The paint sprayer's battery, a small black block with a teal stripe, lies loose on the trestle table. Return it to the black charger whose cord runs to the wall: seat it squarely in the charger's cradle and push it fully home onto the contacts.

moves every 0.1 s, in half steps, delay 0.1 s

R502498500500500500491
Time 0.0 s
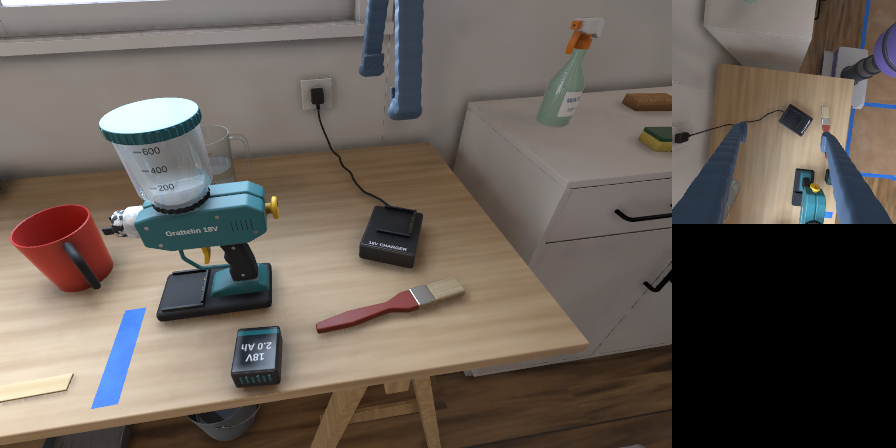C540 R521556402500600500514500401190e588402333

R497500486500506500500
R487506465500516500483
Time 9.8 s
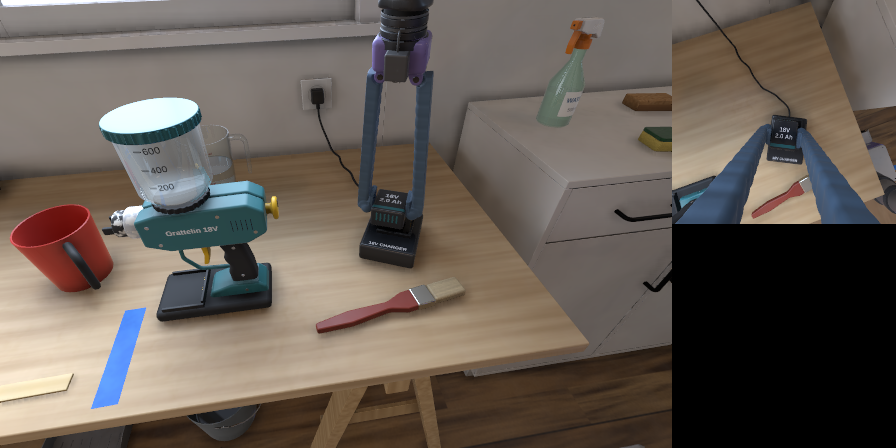C540 R527610394503600509595499470064e571418340

R508510497
R512506495
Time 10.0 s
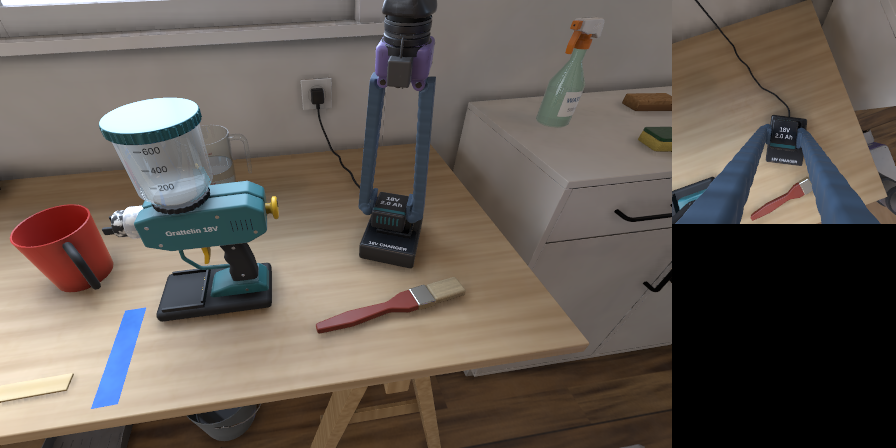C540 R527612393503600509595500470064e571418341

R514502495
R516498495
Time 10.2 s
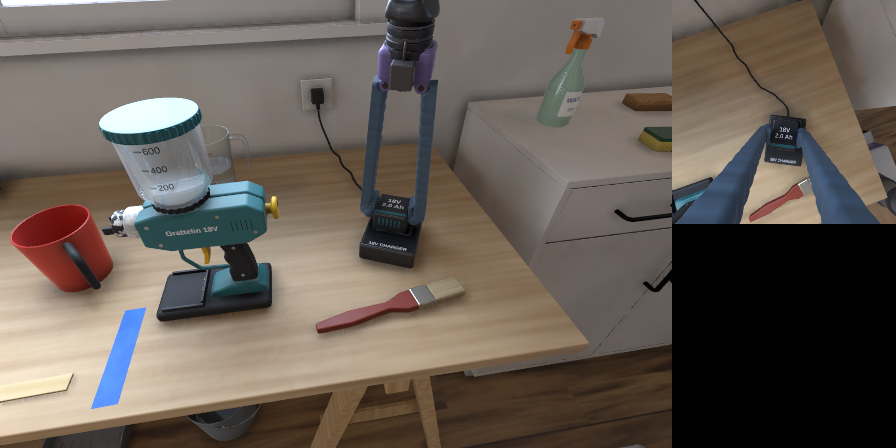C540 R528612393503600509595500470064e571419341

R512498497
hold
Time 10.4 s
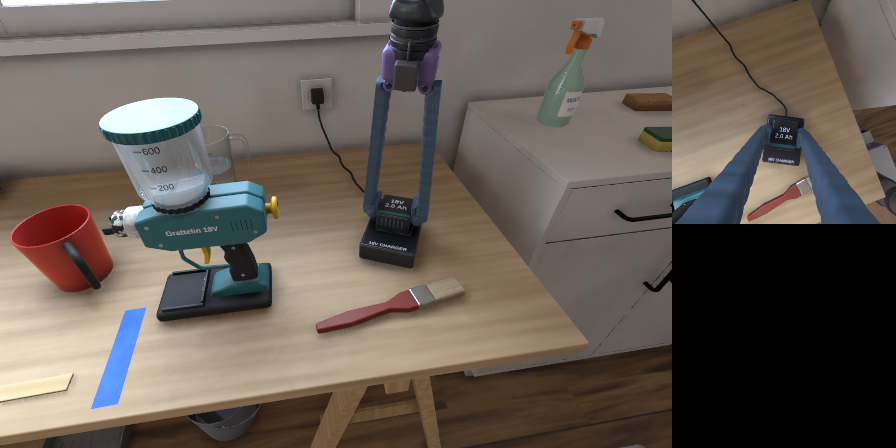C540 R530612393503600509595500469064e572418341

hold
hold
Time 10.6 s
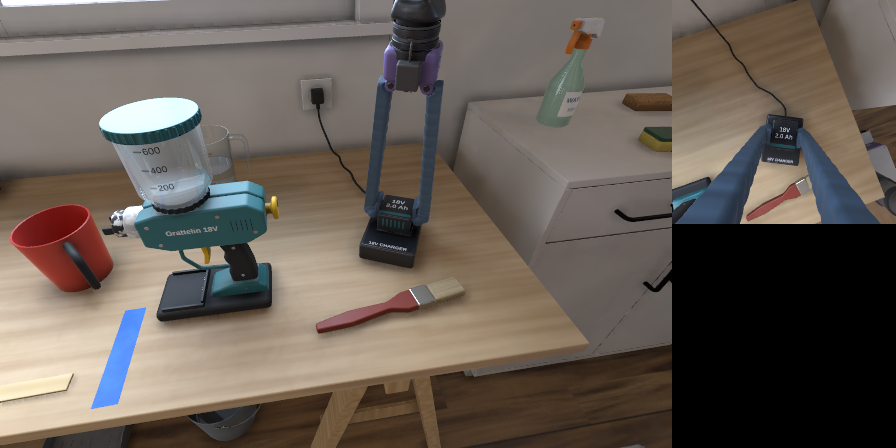C540 R530612393503600509595500470064e572418341

R502504500
R502512500
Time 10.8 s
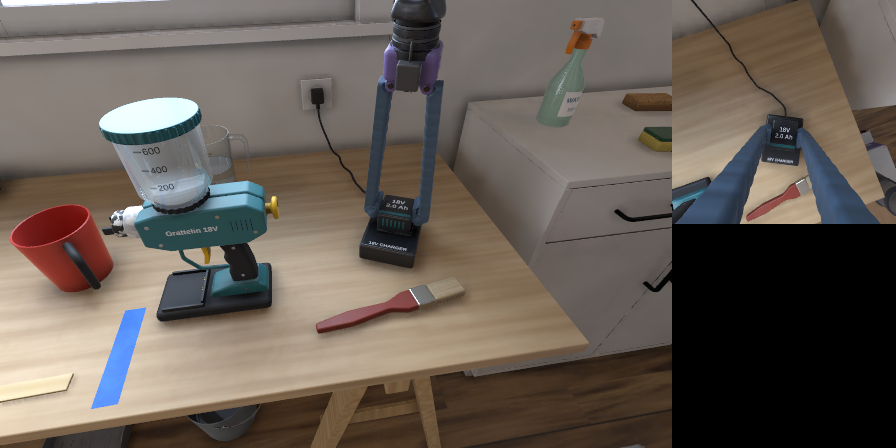C540 R530612393503600509595500470064e572418341

R502520500
R502524500
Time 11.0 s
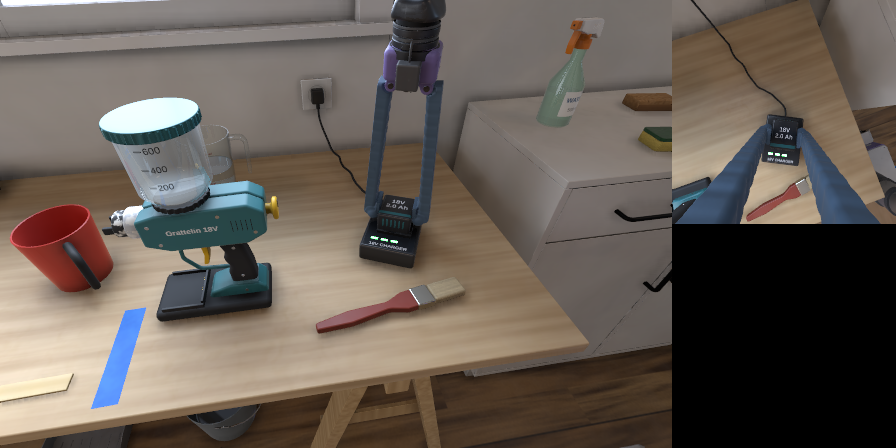C540 R530612393503600509595500469064e572418341

R502526500
R502524500
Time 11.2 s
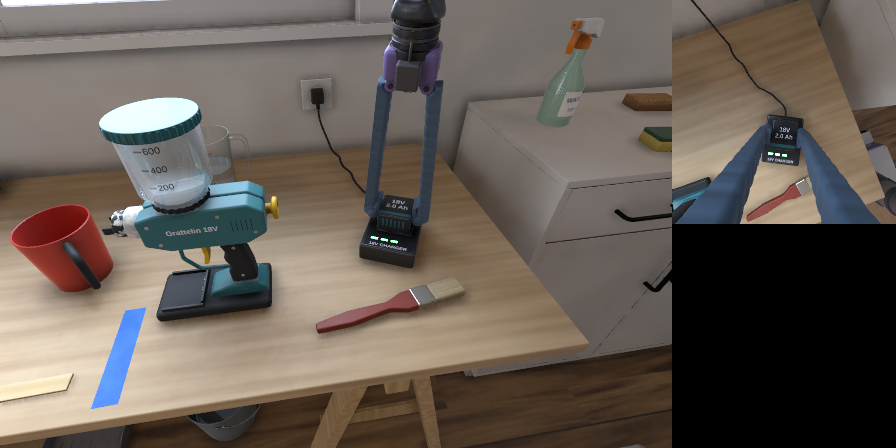C540 R530612393503600509595500469064e572418341

R502516500
R502504498
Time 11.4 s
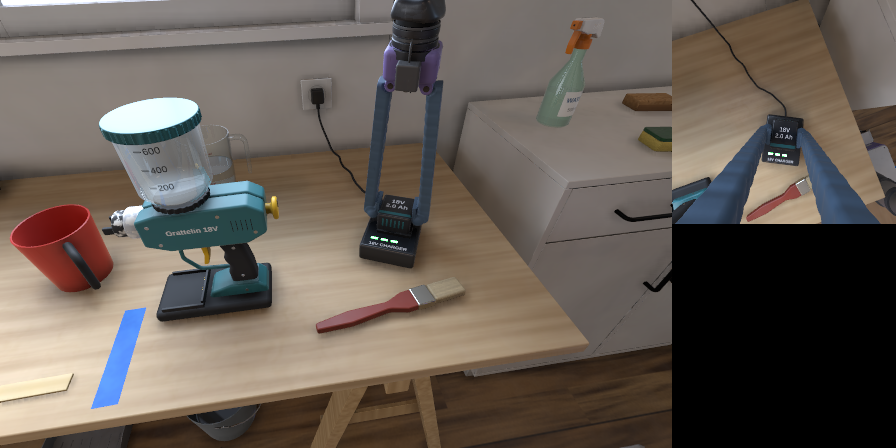C540 R530612393503600509595500469064e572418341

R502498498
R502492498
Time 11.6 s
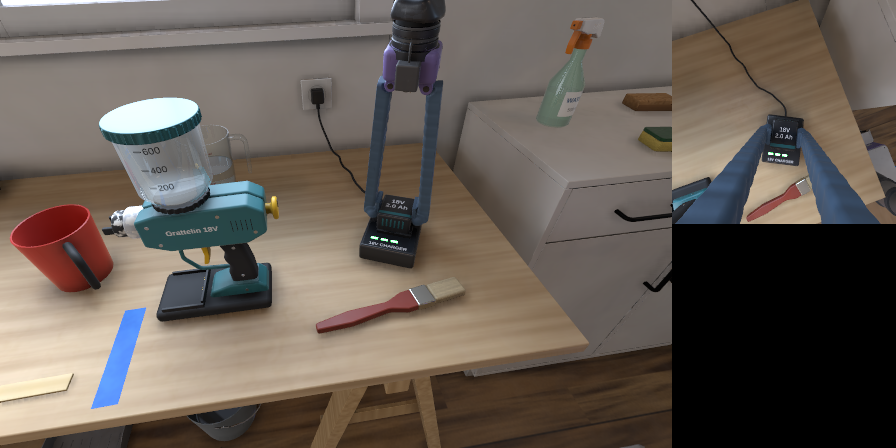C540 R530612393503600509595500469064e572418341

R502490498
hold
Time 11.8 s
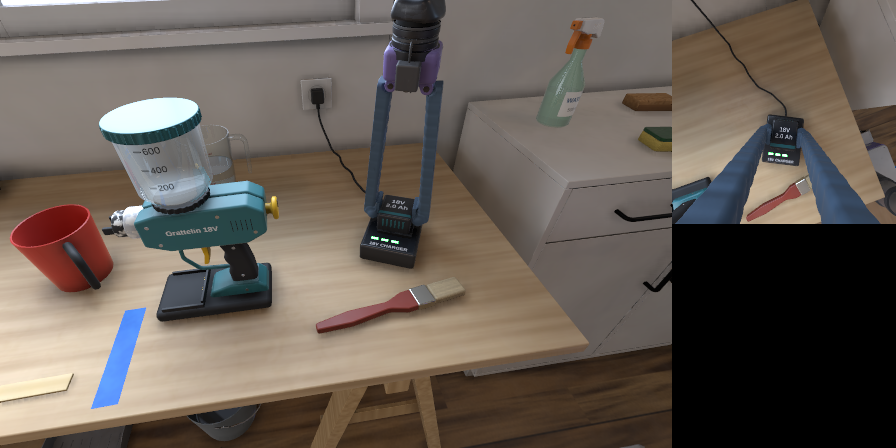C540 R530612393503600509595500469064e572418341

hold
hold
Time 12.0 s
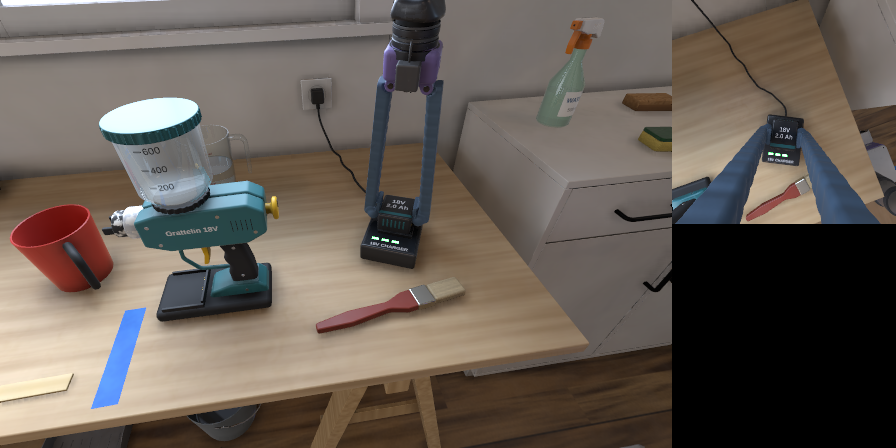C540 R530612392503600509595500470064e572418341

R500494500
R502498500500500500531
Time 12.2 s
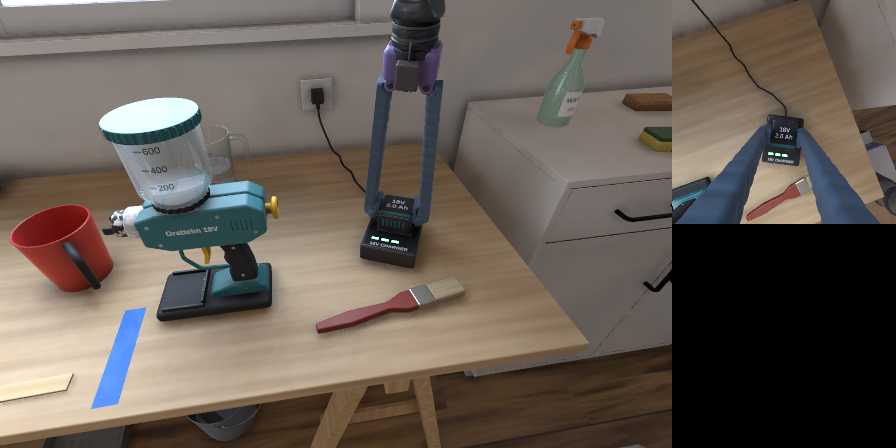C540 R530612392503600509595500470064e572418341

R502498500
hold
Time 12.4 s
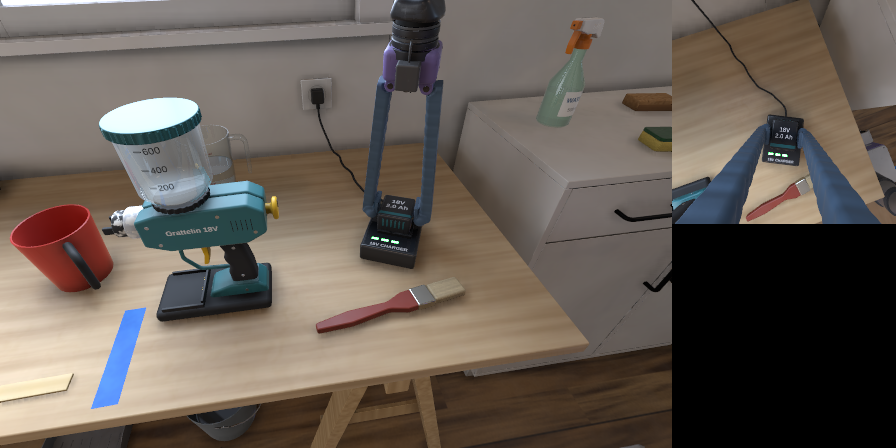C540 R530612392503600509595500470083e572418341

hold
R502496500
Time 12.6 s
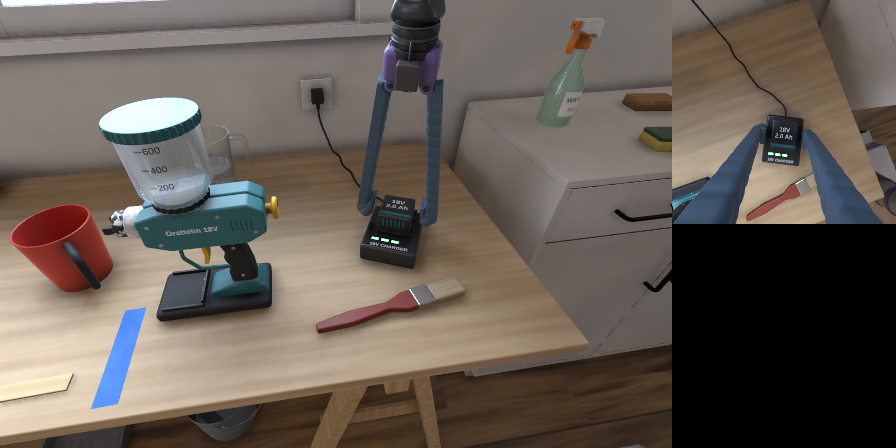C540 R530612392503600509595500470096e572418341

R502478500
R500456498
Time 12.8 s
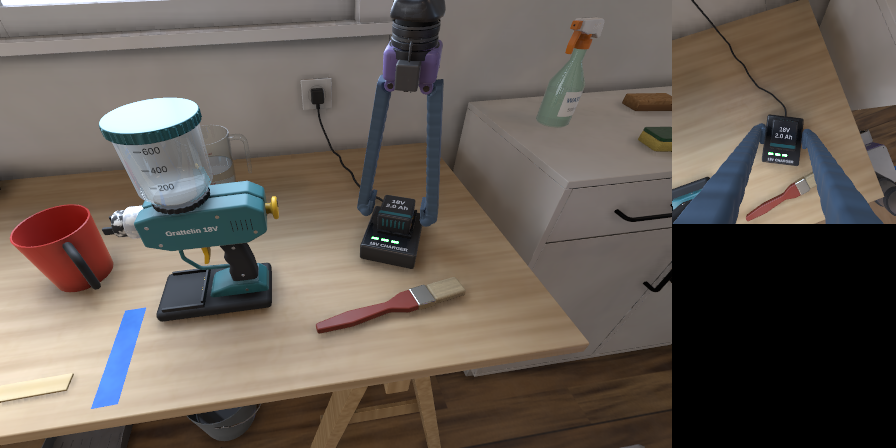C540 R530612392503600509595500470096e572418341

R500430496
R500414496
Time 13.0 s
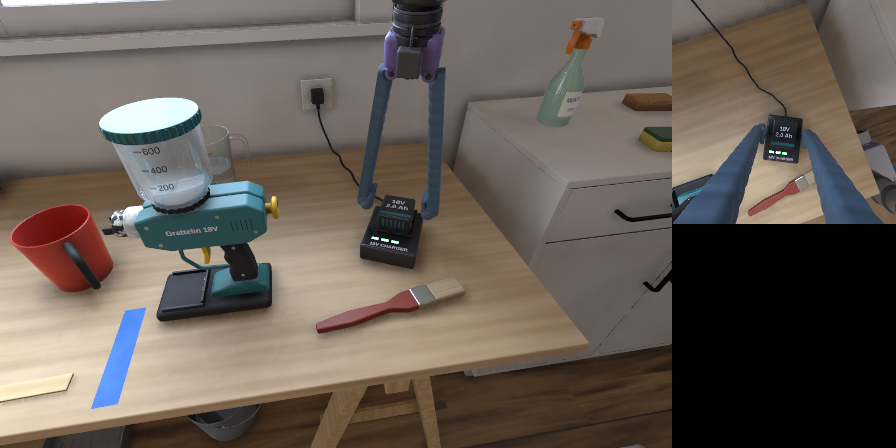C540 R530606392503600509595500470096e574415339

R500402496
R500400494
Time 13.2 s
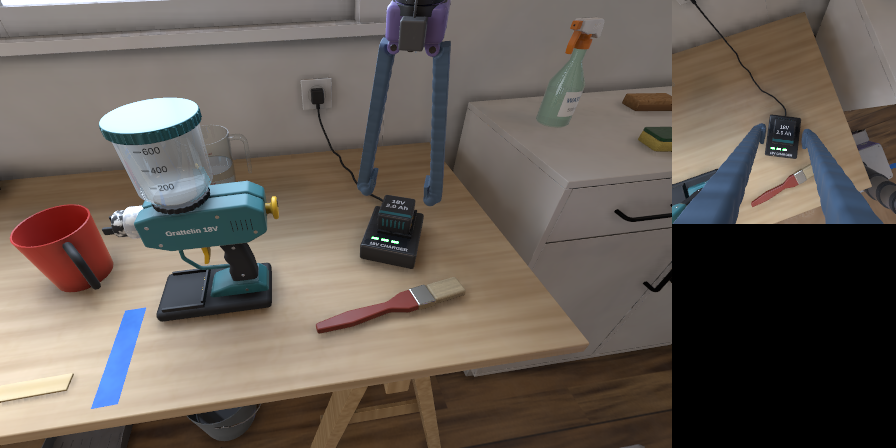C540 R530599392503600510595500470096e577410335

R500418494
R500442496
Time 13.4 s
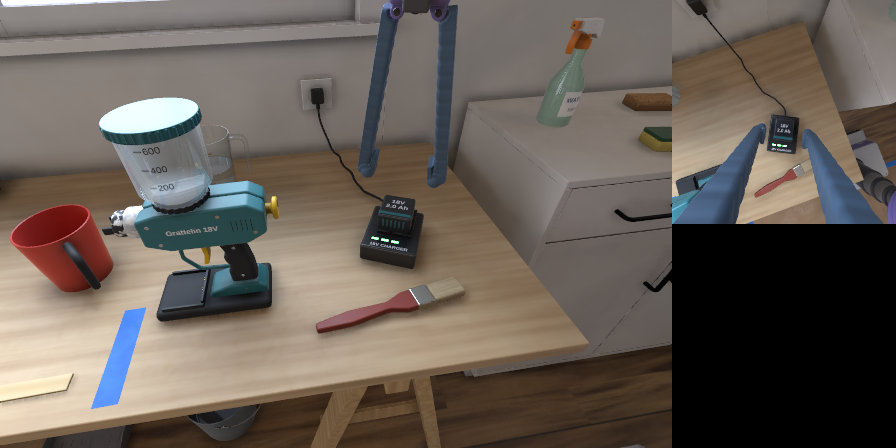C540 R529586391502599510595501470096e582404331

R500472498
hold
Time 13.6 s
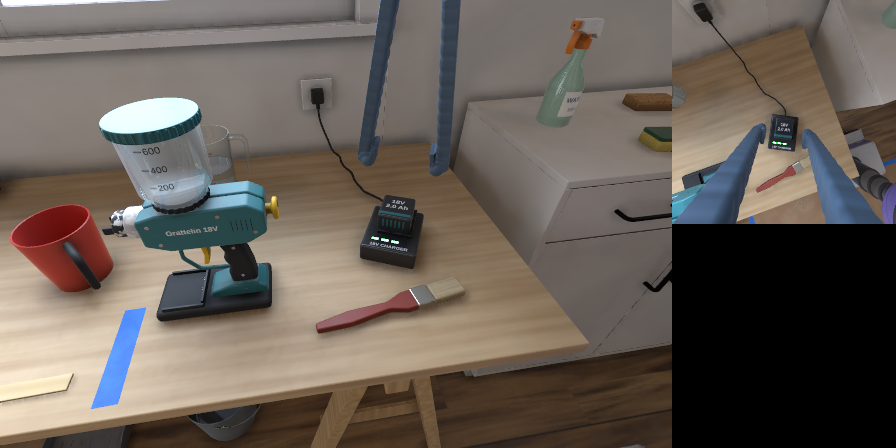C540 R529581391503600510595501470096e584402328

hold
hold
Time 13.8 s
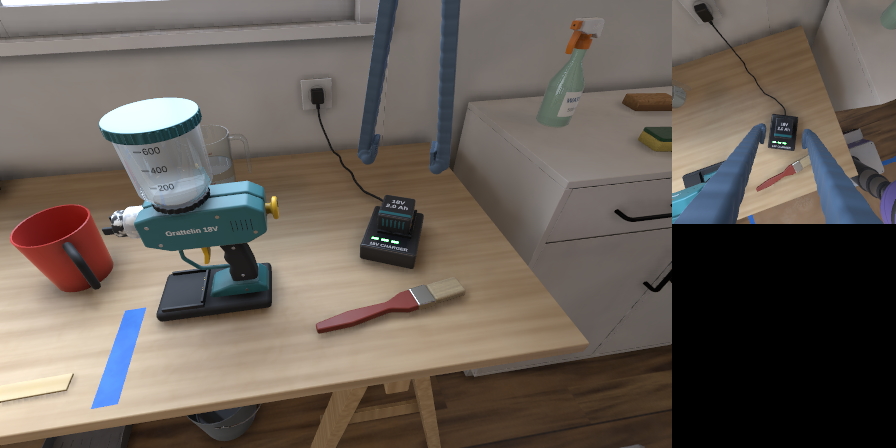C540 R529581391503600509595500470096e584401328

hold
hold
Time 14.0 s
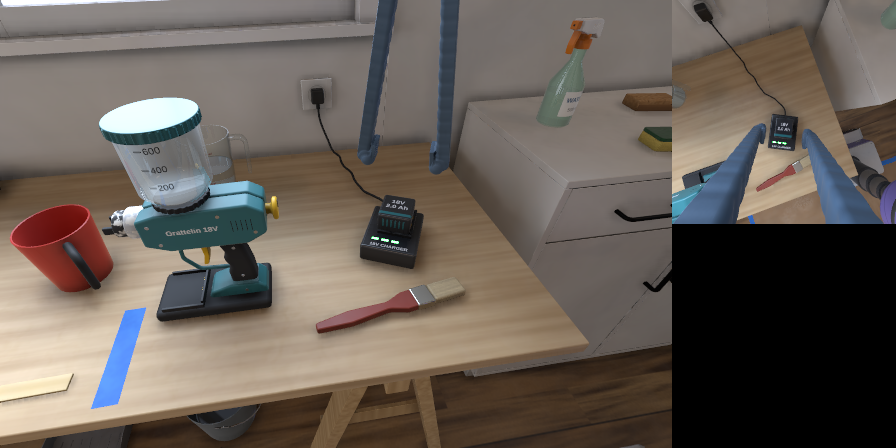C540 R529581391503600509595500470096e584401328

hold
hold
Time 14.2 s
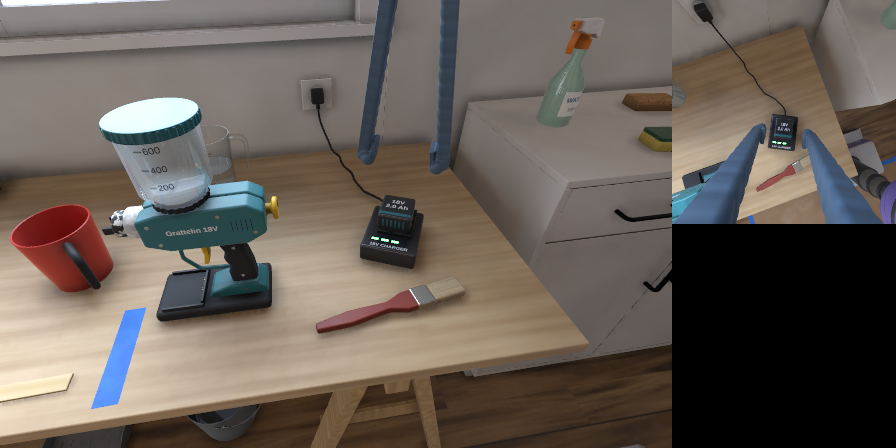C540 R529581391503600509595500470096e584401328

hold
hold
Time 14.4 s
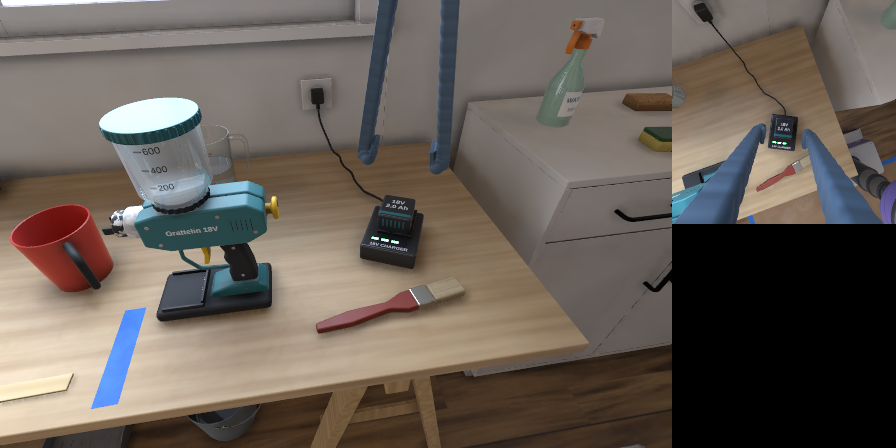C540 R529581391503600509595500470096e584401328

hold
hold
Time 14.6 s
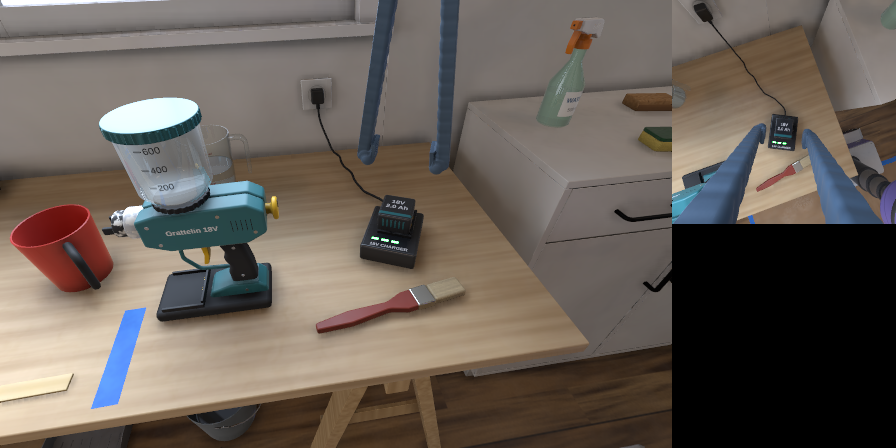C540 R529581391503600509595500470096e584401328

hold
hold
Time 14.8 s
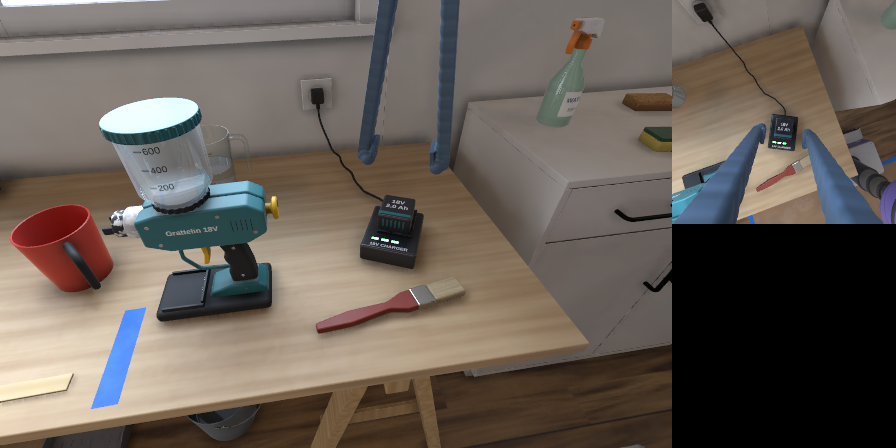C540 R529581391503600509595500470096e584401328

hold
hold
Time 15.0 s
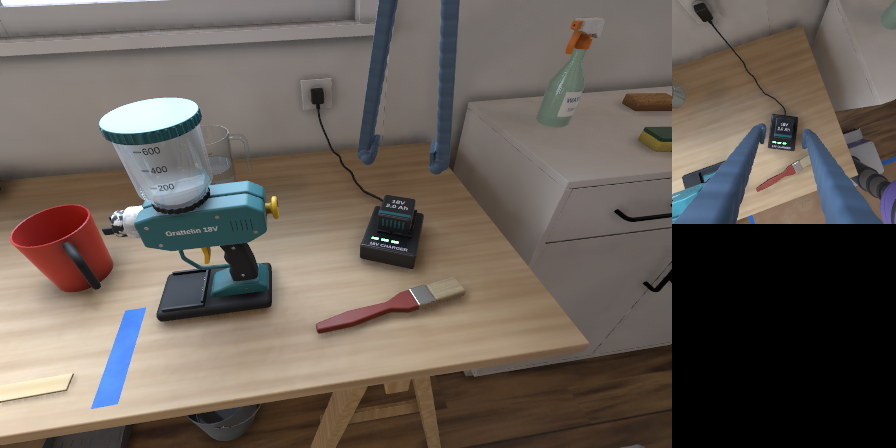C540 R529581391503600509595500470096e584401328

done
